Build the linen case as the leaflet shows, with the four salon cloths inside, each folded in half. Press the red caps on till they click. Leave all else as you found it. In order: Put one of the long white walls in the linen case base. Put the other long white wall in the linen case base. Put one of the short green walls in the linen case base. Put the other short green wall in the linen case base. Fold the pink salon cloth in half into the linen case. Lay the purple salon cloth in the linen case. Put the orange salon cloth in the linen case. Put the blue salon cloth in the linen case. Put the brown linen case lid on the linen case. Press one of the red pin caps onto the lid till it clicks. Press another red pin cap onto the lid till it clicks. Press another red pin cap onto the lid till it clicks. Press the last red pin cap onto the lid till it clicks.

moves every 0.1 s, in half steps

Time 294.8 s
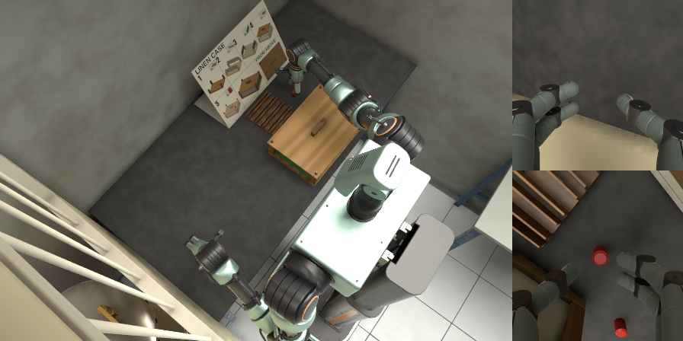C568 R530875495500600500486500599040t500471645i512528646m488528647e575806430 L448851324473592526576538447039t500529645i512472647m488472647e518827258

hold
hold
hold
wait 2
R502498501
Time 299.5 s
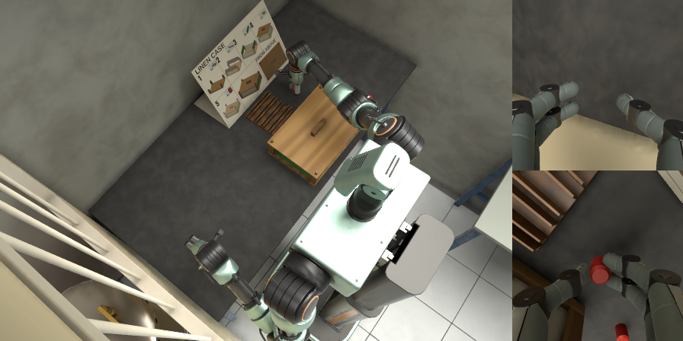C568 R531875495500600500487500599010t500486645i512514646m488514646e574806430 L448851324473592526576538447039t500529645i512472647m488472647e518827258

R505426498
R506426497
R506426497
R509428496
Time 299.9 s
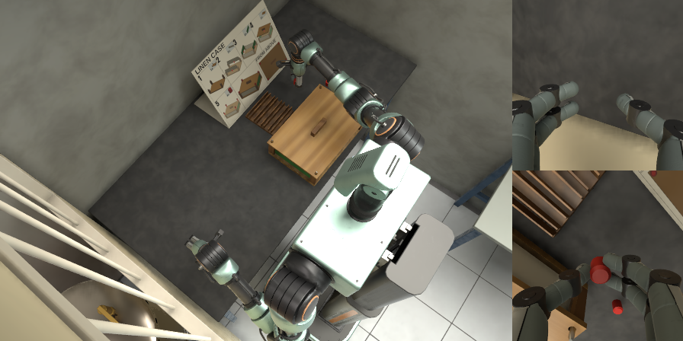C568 R531860495500600500487500599010t500486645i512514646m488514646e580805431 L448851324473592526576538447039t500529645i512472647m488472647e518827258

R523436490
R539448486
R549462483499500502500
R552474482
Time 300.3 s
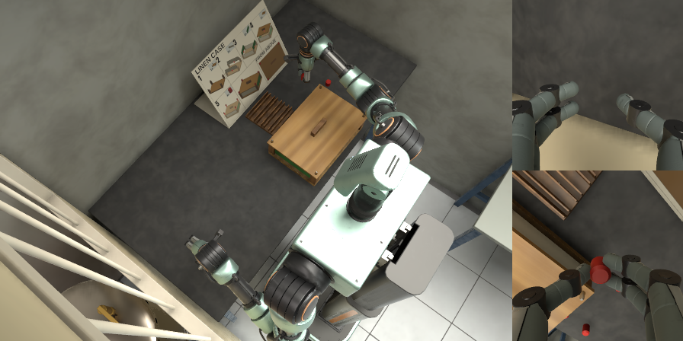C568 R538852493500600500487500599010t500486645i512514646m488514646e590803433 L448851324473592527576538447039t500529645i512472647m488472647e518827258

R552486482
R549494483
R549500483
R549500480
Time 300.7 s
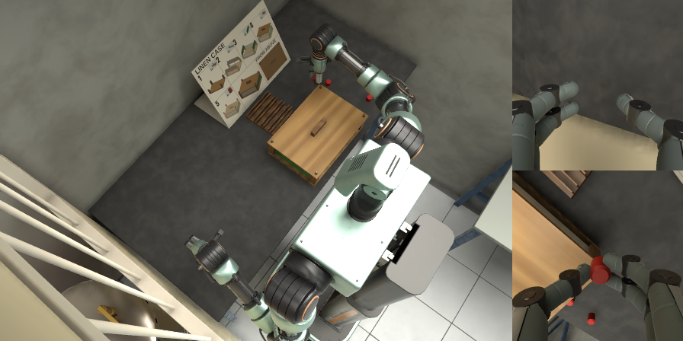C568 R549851489500600500487500599010t500486645i512514646m488514646e605800433 L448851324473592526576538447039t500529645i512472647m488472647e518827258

R540498485
R532498487
hold
R505498496
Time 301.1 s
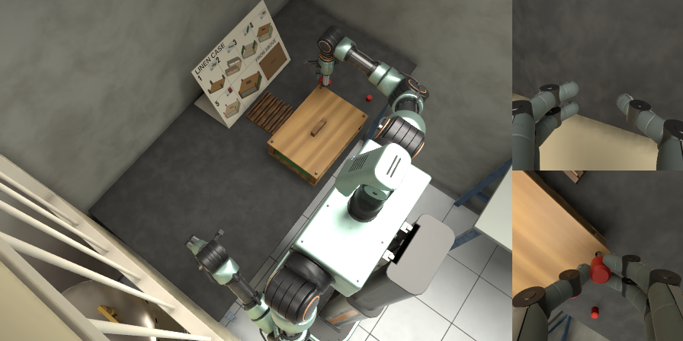C568 R555851487499600500487500599010t500486645i512514646m488514646e613795434 L448851324473592526576538447039t500529645i512472647m488472647e518827258

hold
hold
R502502496
R502506496501500498500
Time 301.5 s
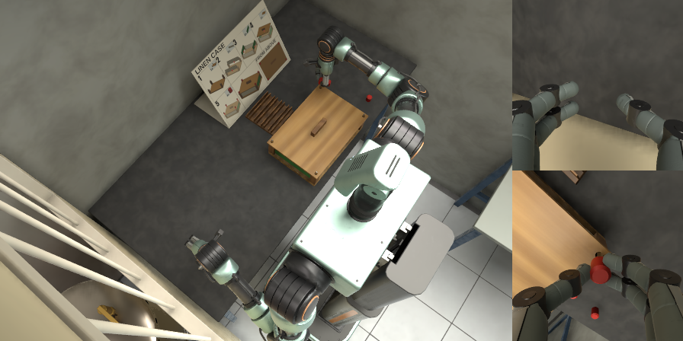C568 R555851488499600500487500599010t500486645i512514646m488514646e613796433 L448851324473592526576538447039t500529645i512472647m488472647e518827258

R502510496
R501512498504498497500
R501514498
R500512496501500498500
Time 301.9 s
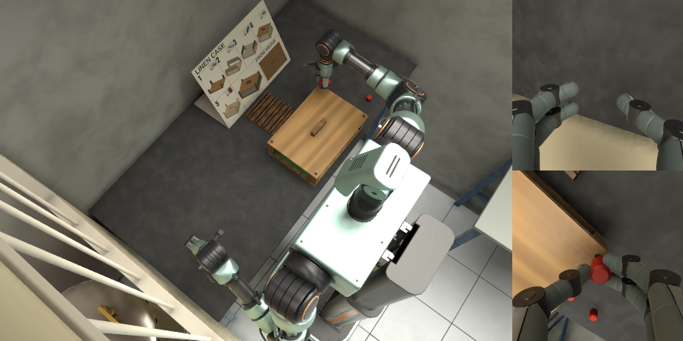C568 R555854488501600501486499599010t500486645i512514646m488514646e612798432 L448851324473592526576538447039t500529645i512472647m488472647e518827258

R502510496
R501506498
R501506498
R501506498
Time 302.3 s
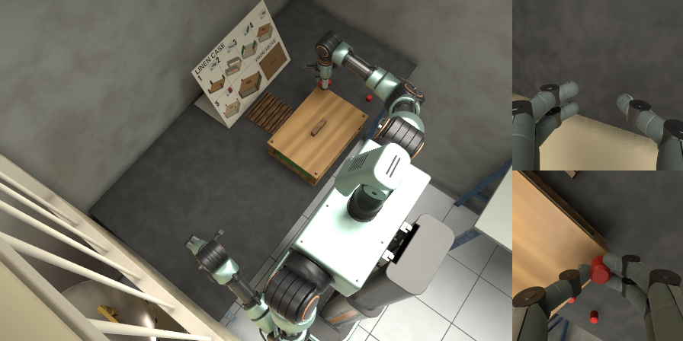C568 R555856488501600501487499599010t500486645i512514646m488514646e611799432 L448851324473592526576538447039t500529645i512472647m488472647e518827258

R502506496
R500506496
R499506497
R501506498
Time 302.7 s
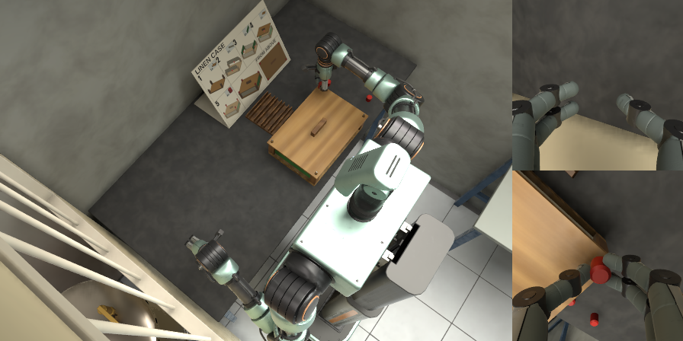C568 R555858487501600501487499599010t500486645i512514646m488514646e611800431 L448851324473592526576538447039t500529645i512472647m488472647e518827258

R501504498
R501502498
R501500498
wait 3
R501500498
R501502498
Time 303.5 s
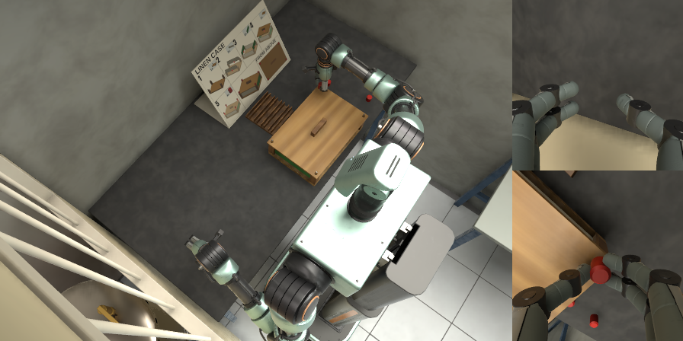C568 R555859488501600501487499599010t500486645i512514646m488514646e610800431 L448851324473592526576538447039t500529645i512472647m488472647e518827258

hold
R501504498
hold
R502506496
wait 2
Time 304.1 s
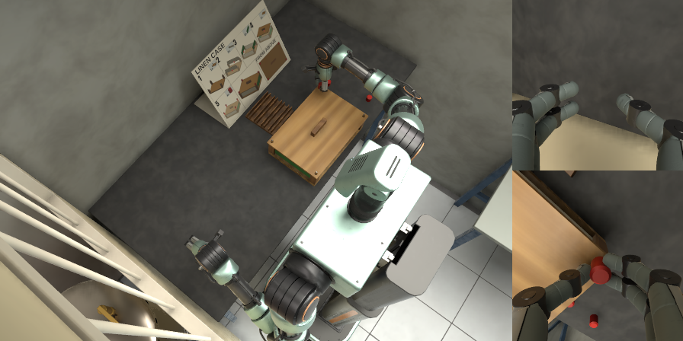C568 R555859487501600501487499599010t500486644i512514646m488514646e610800431 L448851324473592527576538447039t500529645i512472647m488472647e518827258

R501506498
hold
R501508498
R501510498
hold
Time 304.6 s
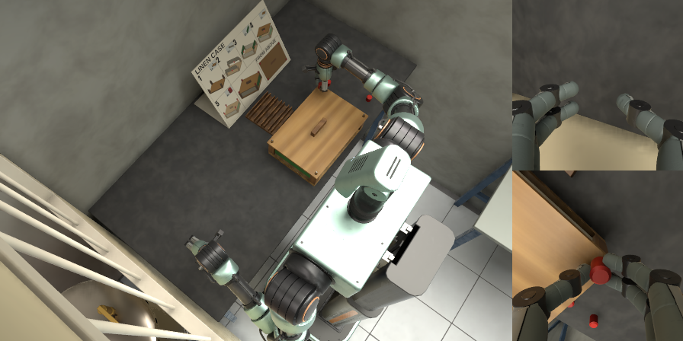C568 R555859488501600501487499599010t500486644i512514646m488514646e610801431 L448851324473592527576538447039t500529645i512472647m488472647e518827258

R502512496
Rt500523489m500478490
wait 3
R501508498
R501506498
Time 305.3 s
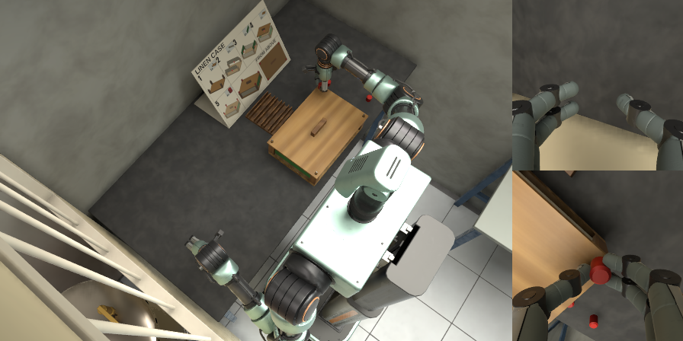C568 R555859487501600502487499599010t500486645i512513646m488514646e610801431 L448851324473592527576538447039t500529645i512472647m488472647e518827258

R501504498
R501502498
R502500496
R502498496
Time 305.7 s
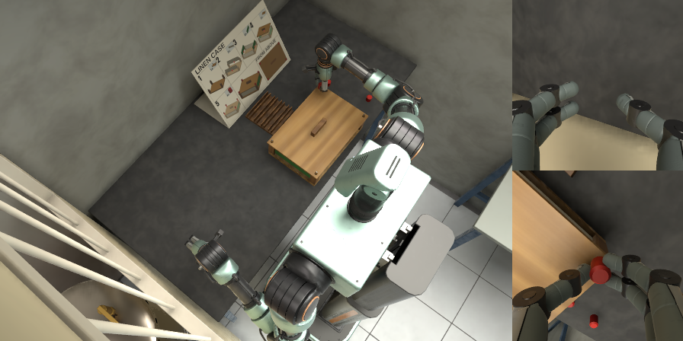C568 R555859488501600501487499599010t500486645i512513646m488514646e610801431 L448851324473592526576538447039t500529645i512472647m488472647e517827258

R502496496
hold
R501494498
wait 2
Rt500518492i500485494m500484493
Rt500506498i500495498m500494498
Rt500499500i500501500m500501500
Rt500498500i500502500m500502500
R500496496t500497500i500503500m500503500
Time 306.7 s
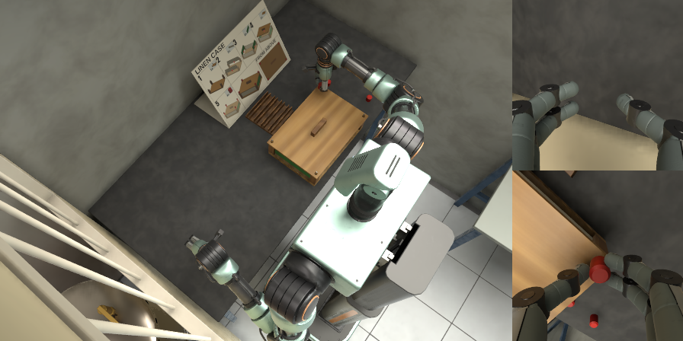C568 R555859488501600501487499599014t500484645i512515646m488516647e611800431 L448851324473592526576538447039t500529645i512472647m488472647e518827258

Rt500496500i500504500m500504500
Rt500488500i500513500m500512500
Rm500512499
Ri500508500m500508500
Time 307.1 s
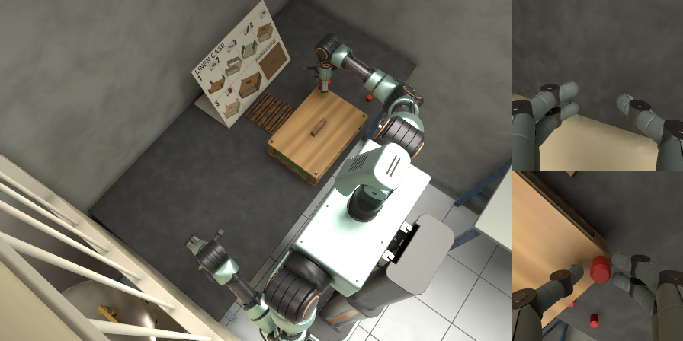C568 R555859487501600501487499599034t500474646i512525647m488525647e611800431 L448851324473592526576538447039t500529645i512472647m488472647e518827258

R501498498m500503500
hold
hold
R501490498
R501480498
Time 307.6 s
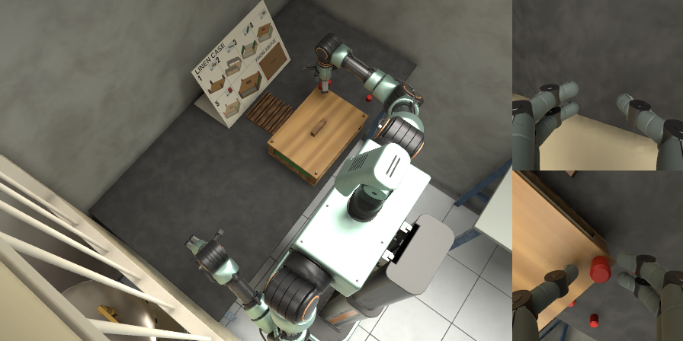C568 R555859487501600501487499599040t500471645i512528647m488528647e611800431 L448851324473592526576538447039t500529645i512472647m488472647e518827258

R501466498
R503462499
R513472518
R524486540
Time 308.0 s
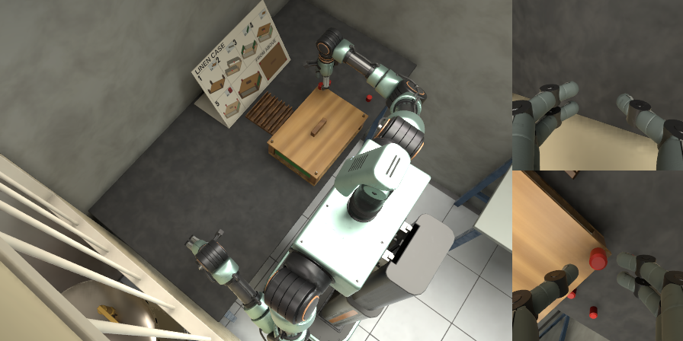C568 R555853488501600501487499599040t500471645i512528647m488528647e612797433 L448851324473592526576538447039t500529645i512472647m488472647e518827258

R532496555499500502500
R534502556
R533510553501500503500
R529520549
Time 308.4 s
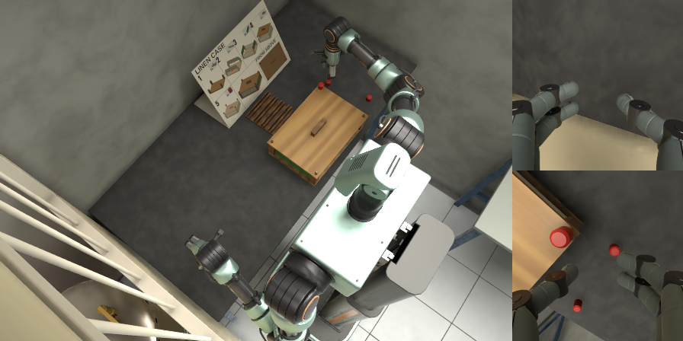C568 R562853501500600500487500599040t500471645i512528647m488528647e609794436 L448851324473592526576538447039t500529645i512472647m488472647e518827258

R525536538
R518548530
R511556517
R505552507
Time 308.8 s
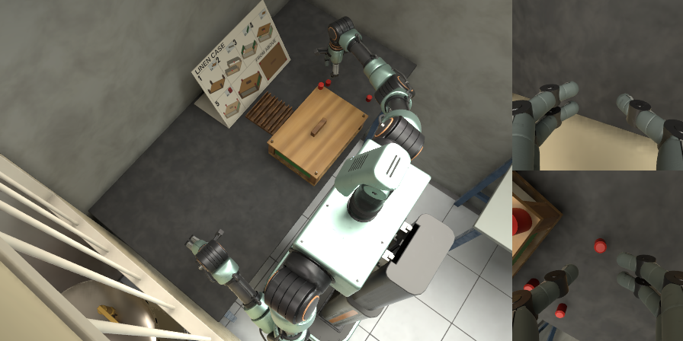C568 R566863508500600500487500599040t500471645i512528647m488528647e602796437 L448851324473592526576538447039t500529645i512472647m488472647e518827258

R503548499
R502546496
R501536498
R499528497
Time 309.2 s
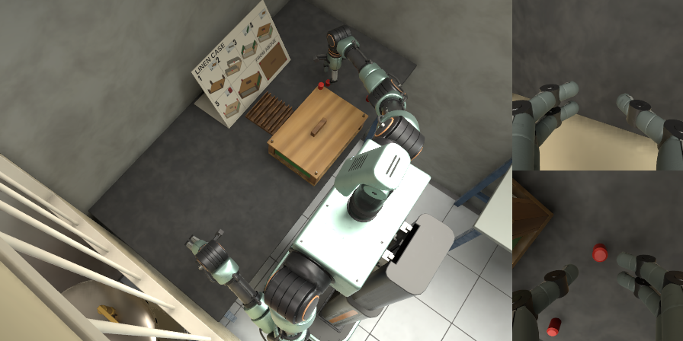C568 R566873508500600500487500599040t500471645i512528647m488528647e598799436 L448851324473592526576538447039t500529645i512472647m488472647e518827258

hold
hold
hold
R502498496
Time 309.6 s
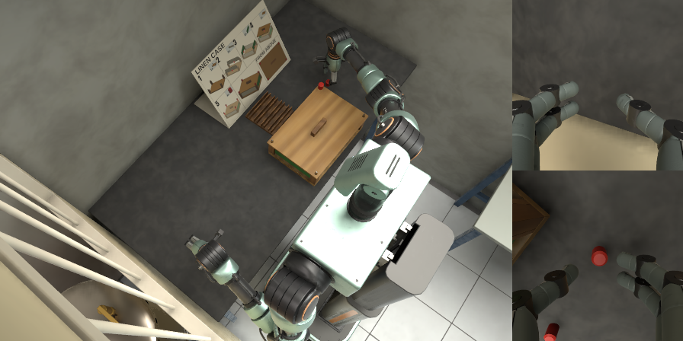C568 R566875508500600501487499599040t500471645i512528647m488528647e597799436 L448851324473592526576538447039t500529645i512472647m488472647e518827258

hold
R501502498
R501508498
R499516497
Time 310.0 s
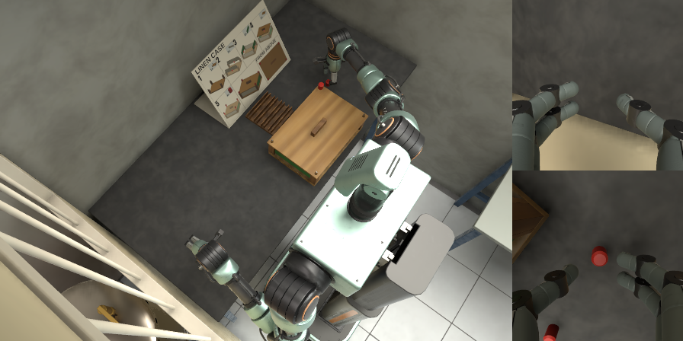C568 R567876508500600501487499599040t500471645i512528647m488528647e596799436 L448851324473592526576538447039t500529645i512472647m488472647e518827258

R499518497500500500500
R501520498
R501522498
R501524498
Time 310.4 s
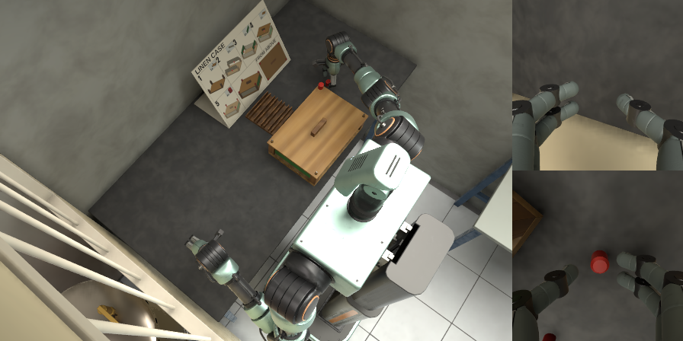C568 R566881508500600500487500599040t500471645i512528647m488528647e593800436 L448851324473592526576538447039t500529645i512472647m488472647e518827258

R501520498500500500500
R502516496
R499510497
R499506497
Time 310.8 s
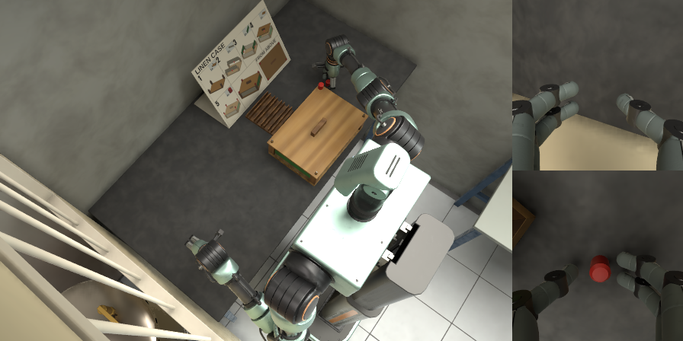C568 R566885508500600500487500599040t500471645i512528647m488528647e589799436 L448851324473592526576538447039t500529645i512472647m488472647e518827258

hold
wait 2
Rt500505500i500495500m500495500
hold
Rt500505500i500495500m500495500
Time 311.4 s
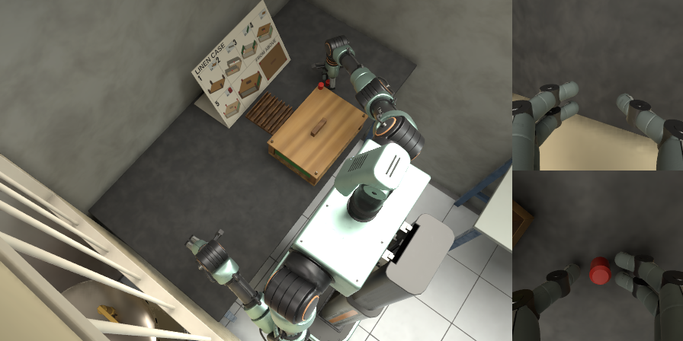C568 R566885508500600500487500599033t500474645i512525647m488525647e589799436 L448851324473592526576538447039t500529645i512472647m488472647e518827258

Rt500505500i500495500m500495500
Rt500505500i500495500m500495500
Rt500505500i500495500m500495500
Rt500505500i500495500m500495500
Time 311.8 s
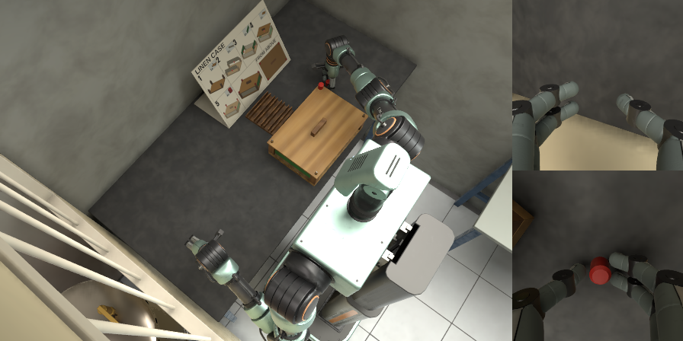C568 R566885508500600500487500599022t500480645i512519647m488520647e589799436 L448851324473592526576538447039t500529645i512472647m488472647e518827258

Rt500505500i500495500m500495500
Rt500505500i500495500m500495500
Rt500505500i500495500m500495500
Rt500504499i500497499m500496499
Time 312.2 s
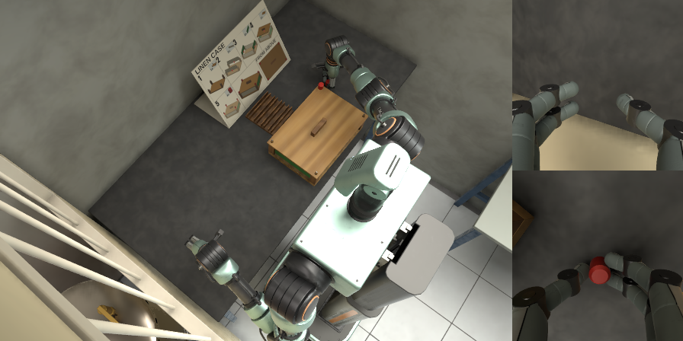C568 R566885508500600500487500599015t500484646i512515647m488516647e589799436 L448851324473592526576538447039t500529645i512472647m488472647e518827258

Rt500514494i500490496m500489496
Rt500523488i500483492m500482492
Rt500526486i500481491m500480491
Ri500480491m500479490
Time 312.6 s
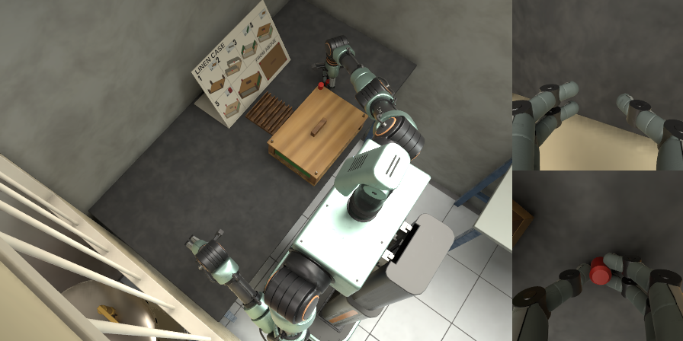C568 R566885508500600500487500599010t500486645i512514646m488514646e589799436 L448851324473592526576538447039t500529645i512472647m488472647e518827258

Rm500480491
hold
hold
R502492496 L501496498
R502482496e497484501 L501484498e499486502
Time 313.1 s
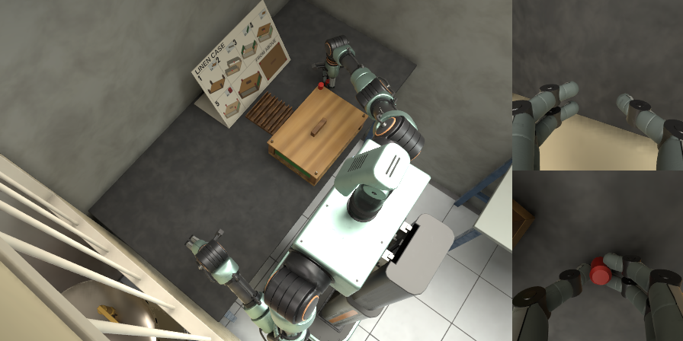C568 R566885508500600500487500599010t500486645i512514646m488514646e589800436 L448851324473592526576538447039t500529645i512472647m488472647e518827258

R501468498e495466502 L499468497e500468500
R499452497e495454502 L500454496e498456499
R500442496e505456498 L500446496e495456502
R502440496e507456499 L502442496e494456503
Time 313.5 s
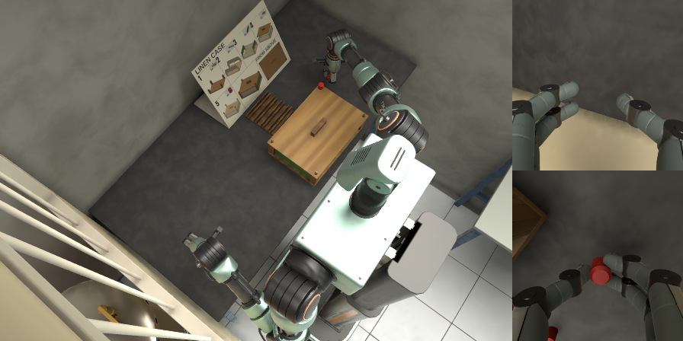C568 R566875508500600500487500599010t500486645i512514646m488514646e590792436 L448841324472592526576538447039t500529645i512472647m488472647e517820258

R502448496e502456501 L501450498e496456503
R499454497e497456501 L501456498e499458502
R499456497e495456502 L499460497e500458500
R500454496e497456501 L500456496e500458500
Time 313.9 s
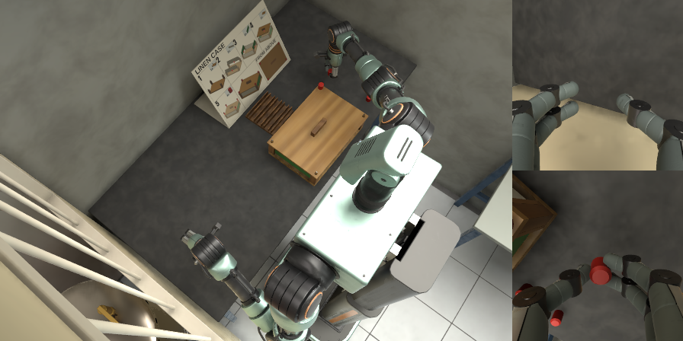C568 R566867508500600500487500599010t500486645i512514646m488514646e590783436 L448833324473592527576538447039t500529645i512472647m488472647e517811258

R502452496e497454501 L502456496e500454500
R502456496e495454502 L502458496e502456501
R501464498e485454503 L502466496e506456501
R499478497e486468502 L499480497e504470500
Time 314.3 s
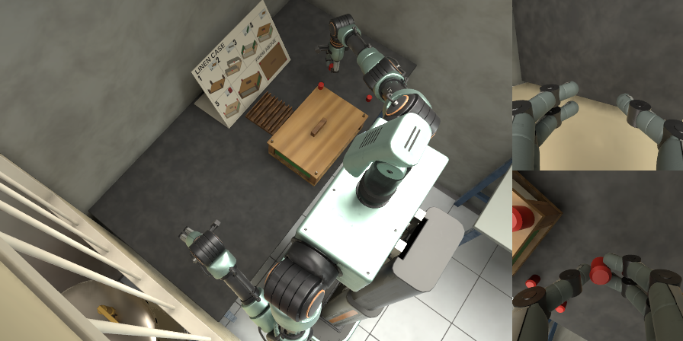C568 R566858508500600500487500599010t500486645i512514646m488514646e589773436 L448824324473592526576538447039t500529645i512472647m488472647e517801258

L499494497
hold
hold
hold
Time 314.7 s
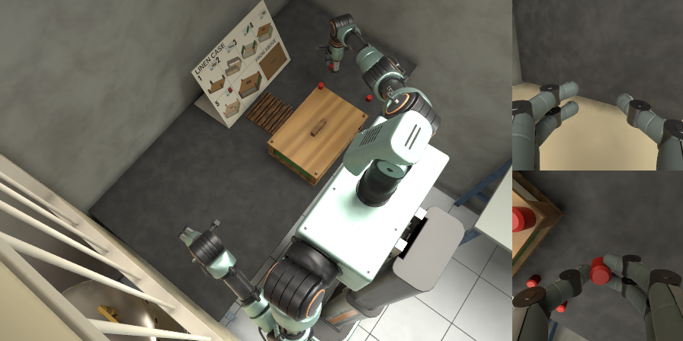C568 R566858508500600500487500599010t500486645i512514646m488514646e589772436 L448824324473593526576538447039t500529645i512472647m488472647e518800258

R502494496
R499486493
R495474488
R490460481
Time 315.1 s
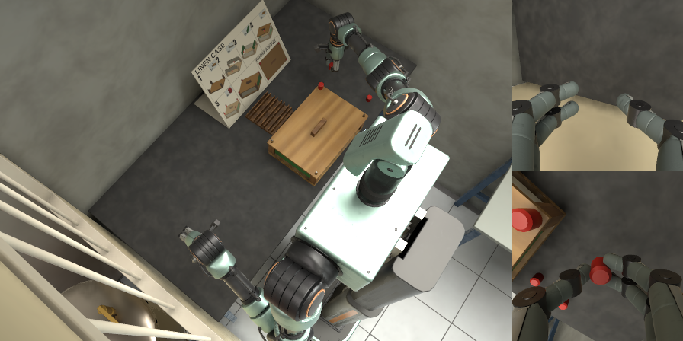C568 R566856507500600500487500599010t500486645i512514646m488514646e591773435 L448824324473592526576538447039t500529645i512472647m488472647e518800258

R483450476
R475458462
R464472448
R454486436
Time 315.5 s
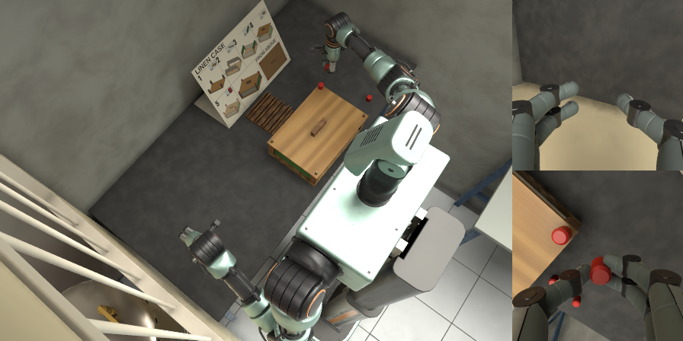C568 R561848500500600501487499599010t500486645i512514646m488514646e600775432 L448824324473592526576538447039t500529645i512472647m488472647e517800258

R450494431
R448498430
R450496431
R448496430
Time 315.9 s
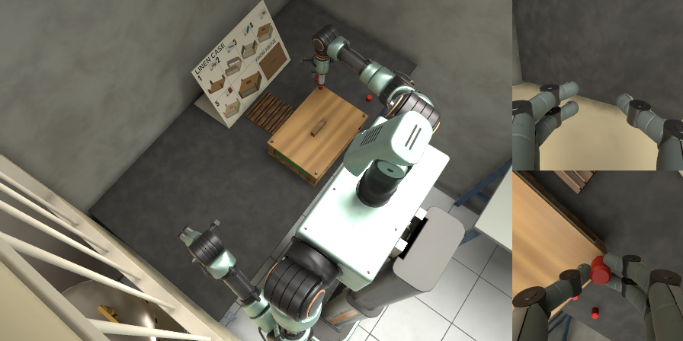C568 R550847487500600501487499599010t500486645i512514646m488514646e602781426 L448824324473592526576538447039t500529645i512472647m488472647e517800258

R451496429
R451498429
R452498432
R452500432
